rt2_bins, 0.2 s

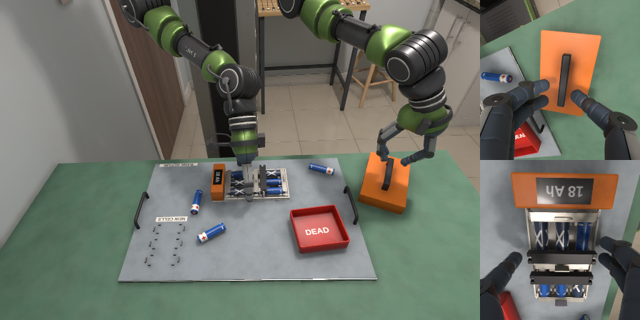R 444 91 45, 0 -1 -100, -99 -12 0, 101, tips 0 -59 146, 12 59 147, -12 58 146. L 439 440 99, -6 -13 -99, 41 90 -15, 27, tips 0 23 146, 12 -22 146, -12 -22 146. Base. Camera 923 120 574, -71 -6 -70, -3 100 -6

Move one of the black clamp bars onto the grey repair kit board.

0 128 128 128 128 128 128 54 128 130 128 128 126 128 128 126 128 128 128 128 128 128 128 200 128 128 128 128 128 128 128 128 128 128 128 128
